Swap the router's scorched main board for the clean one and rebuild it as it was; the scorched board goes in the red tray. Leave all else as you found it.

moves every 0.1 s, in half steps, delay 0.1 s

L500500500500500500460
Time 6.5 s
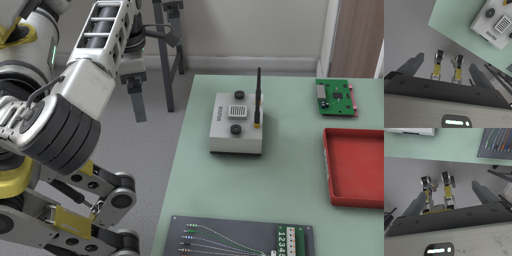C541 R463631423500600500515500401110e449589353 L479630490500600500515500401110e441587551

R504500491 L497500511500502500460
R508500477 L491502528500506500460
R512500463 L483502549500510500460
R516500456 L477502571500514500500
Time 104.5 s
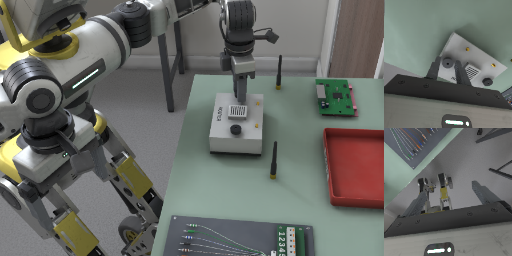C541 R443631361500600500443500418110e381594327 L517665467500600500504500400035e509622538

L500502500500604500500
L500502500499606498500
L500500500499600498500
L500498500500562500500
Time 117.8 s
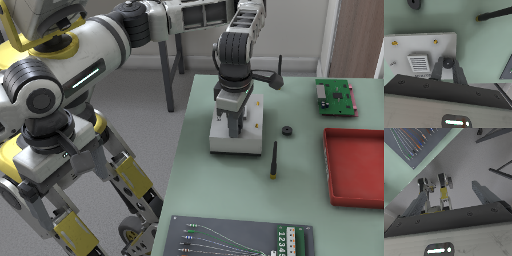C541 R443631361500600500443500418110e382595327 L512666435501600500470500405023e526622505

L500498500498392501500
L500498500498392501500
L500498500498392501500
Re501500502 L500498500498392501500e499492502
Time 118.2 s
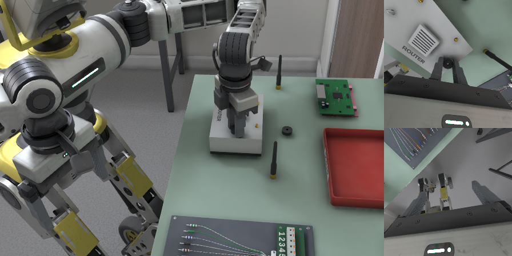C541 R443631361500600500443500418110e381594327 L512666435500600500558500418023e526622505

L500498500498392501500
L500498500500392500500
L500498500500392500500
L500498500500392500500
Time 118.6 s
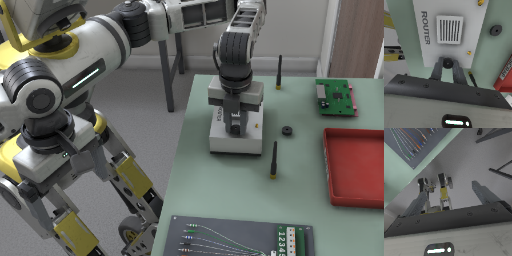C541 R443631361500600500443500418110e381594327 L512666435500600500597500477023e526621505

L500498500500390500500e499488504
L500498500500390500500
L500498500500392500500
L500498500500392500500
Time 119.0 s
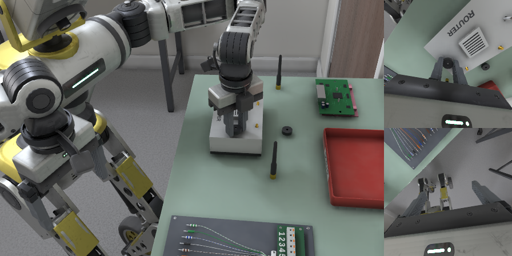C541 R443631361500600500443500418110e381594327 L512666435500600500583500556023e526619505

L500498500500392500500
L500498500500392500500
L500498500500392500500
L500498500500392500500e499488504
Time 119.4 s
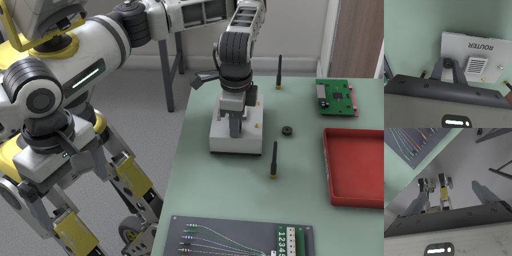C541 R443631361500600500443500418110e381594327 L512666435500600500515500599023e526619505

L500498500500392500500
L500498500500400500500
L500498500500438500500
L500498500500478500500
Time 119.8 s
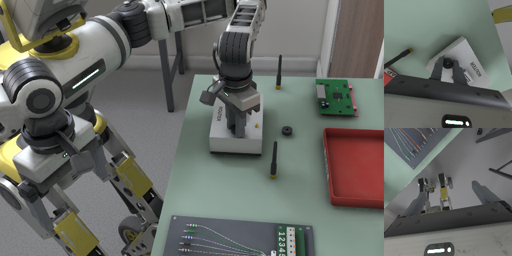C541 R443631361500600500443500418110e381595327 L512666435500600500442500581023e526618505

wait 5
L500496500
hold
hold
L500496500500500500512
hold
hold
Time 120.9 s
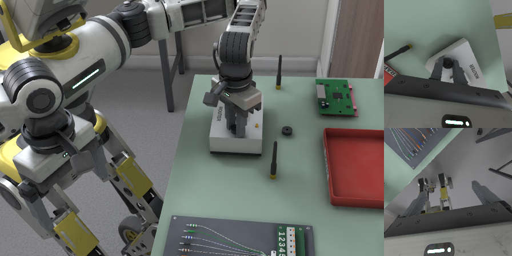C541 R443631361500600500443500418110e381595327 L512666435500600500441500580029e526618505

hold
L500502500500524500500
L500500500500566500500
L501500502500596500500
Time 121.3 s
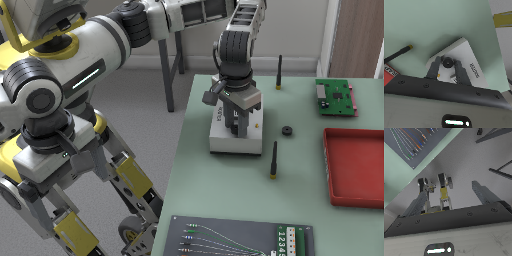C541 R443631361500600500443500418110e381595327 L512665435500600500446500584035e526618505

L501502502500606500500
L500500500500606500500
L499500498500606500500e501496502
L500500500500606500500
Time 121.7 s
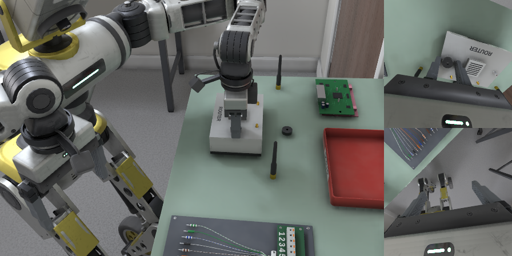C541 R443631361500600500443500418110e381595327 L512665435500600500520500598035e526619505

L500500500500604500500
L500500500500604500500
L500500500500606500500
L500500500500606500500
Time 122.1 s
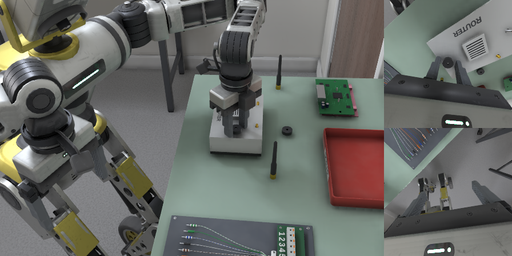C541 R443631361500600500443500418110e381595327 L512665435500600500589500545035e526620505

L500500500500606500500
L500500500500606500500e500498500
L500500500500606500500
L500500500498606501500
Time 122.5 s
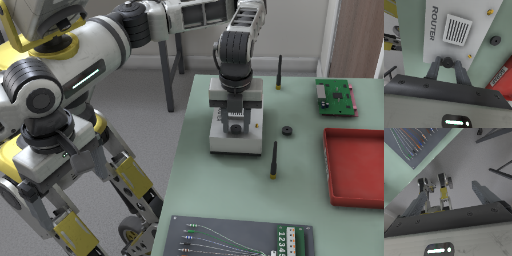C541 R443631361500600500443500418110e381594327 L512665435500600501597500476035e526620505

L500500500500606500500
L500500500500606500500
L500500500500606500500
L501500502500604500500e501500502
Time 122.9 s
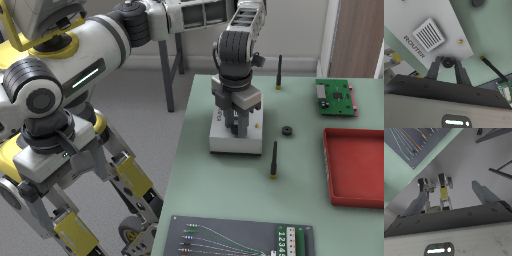C541 R443631361500600500443500418110e381594327 L512665435500600500541500409035e526622505

L500500500500604500500
L500500500500606500500
L500500500500606500500
L500500500500606500500
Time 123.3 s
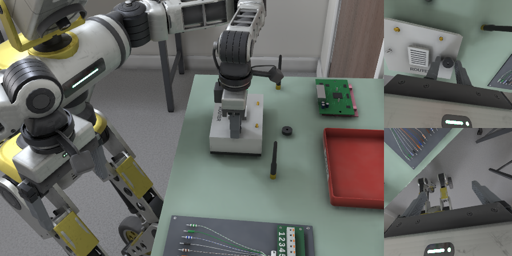C541 R443631361500600500443500418110e381594327 L512665435500600500472500404035e526622505

L500500500500606500500e501500502
L500500500500606500500
L500500500499606498500
L500500500499582498500
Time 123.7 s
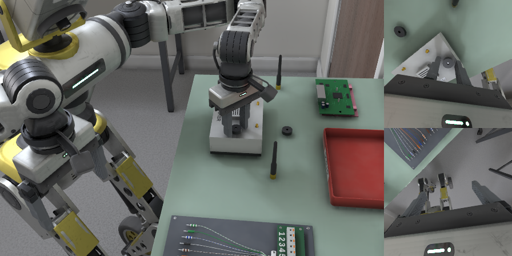C541 R443631361500600500443500418110e381595327 L512665435500600500407500463035e526623505

L500500500500538500500
hold
hold
hold
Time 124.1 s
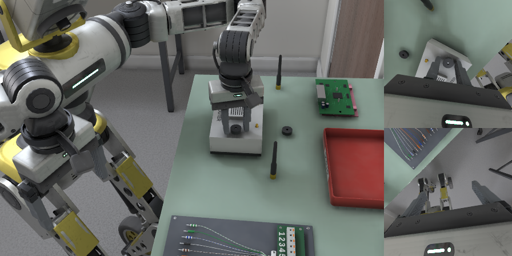C541 R443631361500600500443500418110e381594327 L512665435500600500401500489035e526623505

L500500500500500500500
L500500500500500500484
hold
hold
hold
